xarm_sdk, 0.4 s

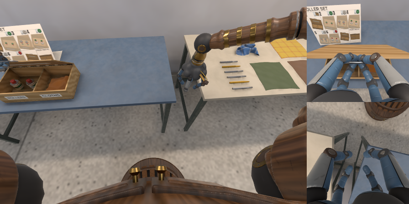R 604 -254 148, 0 0 -100, 51 86 0, 55, tips 0 -37 179, 37 0 179, 0 37 179, -37 0 179. L 707 754 299, 76 1 -64, 46 -70 54, 3, tips 0 10 177, 11 -1 177, 1 -13 178, -11 -1 178. Base. Camera 106 -1 793, 51 -4 -86, -7 -100 0
right.set_servo_cartesian([603.7, -254.4, 148.4, -180.0, 0.0, 149.1])
right.set_gripper_position(238)
right.move_thumb(0.0, -37.0, 178.7)
right.move_index(36.8, 0.0, 178.6)
right.move_middle(-0.1, 37.4, 178.8)
right.move_ring(-37.4, 0.1, 178.8)
left.set_servo_cartesian([706.7, 754.1, 299.3, 140.1, -32.8, 57.8])
left.set_gripper_position(14)
left.move_thumb(0.0, 10.3, 176.9)
left.move_index(10.6, -1.1, 176.6)
left.move_middle(0.5, -12.6, 177.7)
left.move_ring(-11.1, -1.1, 177.8)
base.move(0.0, 0.0, 0.0)

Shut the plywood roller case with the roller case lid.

right.set_servo_cartesian([603.1, -254.6, 148.7, -180.1, 0.0, 149.1])
right.set_gripper_position(237)
right.move_thumb(0.0, -37.1, 178.7)
right.move_index(36.9, 0.0, 178.5)
right.move_middle(-0.1, 36.8, 178.8)
right.move_ring(-36.8, 0.1, 178.8)
left.set_servo_cartesian([671.1, 753.3, 266.3, 138.1, -33.7, 59.0])
left.set_gripper_position(2)
left.move_thumb(0.0, 5.1, 174.0)
left.move_index(1.0, -0.5, 171.0)
left.move_middle(1.3, -1.9, 171.7)
left.move_ring(-1.1, 1.0, 171.3)
base.move(0.1, 0.0, 0.0)
